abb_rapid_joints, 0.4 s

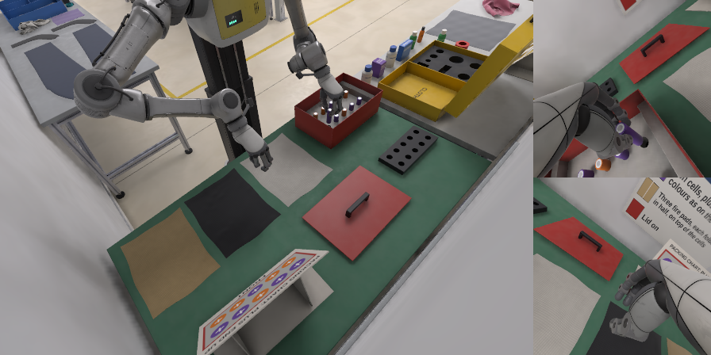R joints 46 73 -92 132 6 -62 100, 492 -272 1003, 0 0 -100, 100 1 0, 30, tips 15 27 134, 26 73 135, 6 74 135, -11 43 71. L joints 0 19 -44 126 -13 -86 47, 447 133 951, 0 0 -100, -100 -1 0, 12, tips 16 -37 134, 26 -66 135, 6 -65 135, -11 -47 60. Torso joints 918. Base. Camera 1033 -598 1727, -52 33 -79, 65 76 -11
T_ROB_R: MoveAbsJ [45.8,73.3,-92.0,132.3,5.8,-62.4,99.9], vmax, fine, tool0;
T_ROB_R: g_MoveTo 29.9;
T_ROB_R: Set_thumb [14.7,27.4,134.3];
T_ROB_R: Set_index [25.8,73.4,134.9];
T_ROB_R: Set_middle [6.3,73.6,135.0];
T_ROB_R: Set_ring [-11.0,43.3,71.3];
T_ROB_L: MoveAbsJ [-0.2,19.5,-43.8,125.6,-13.3,-86.4,46.7], vmax, fine, tool0;
T_ROB_L: g_MoveTo 11.9;
T_ROB_L: Set_thumb [16.4,-37.2,133.6];
T_ROB_L: Set_index [25.7,-65.6,135.3];
T_ROB_L: Set_middle [6.3,-65.1,134.6];
T_ROB_L: Set_ring [-10.7,-46.8,60.4];
Set_torso [918.5];
Set_base [0.0,0.0,0.0];

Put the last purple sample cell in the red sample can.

T_ROB_R: g_MoveTo 30.1;
T_ROB_R: Set_thumb [14.2,26.9,134.3];
T_ROB_R: Set_middle [6.3,73.7,135.1];
T_ROB_R: Set_ring [-11.0,43.3,71.4];
T_ROB_L: MoveAbsJ [-1.1,19.7,-43.9,124.0,-13.9,-83.9,47.2], vmax, fine, tool0;
T_ROB_L: g_MoveTo 0.1;
T_ROB_L: Set_thumb [14.4,-60.0,124.5];
T_ROB_L: Set_index [23.6,-51.5,130.2];
T_ROB_L: Set_middle [6.3,-56.0,130.5];
T_ROB_L: Set_ring [-10.7,-46.9,60.4];
